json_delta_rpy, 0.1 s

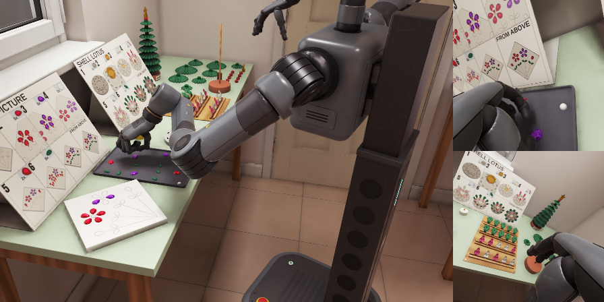R 419 -299 1096, 0 1 -100, 100 0 0, 96, tips 17 -13 122, 29 106 123, 6 107 125, -18 107 121. L 606 236 784, 6 -5 -100, -53 -85 1, 10, tips 17 -28 107, 26 -65 109, 6 -44 75, -13 -40 66. Camera -251 1021 1455, 46 -73 -50, -83 -55 3

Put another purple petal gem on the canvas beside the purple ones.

{"left": {"position": {"x": 0.1, "y": 0.0, "z": -7.1}, "rotation": {"roll": 0.0, "pitch": 0.0, "yaw": 1.1}}}
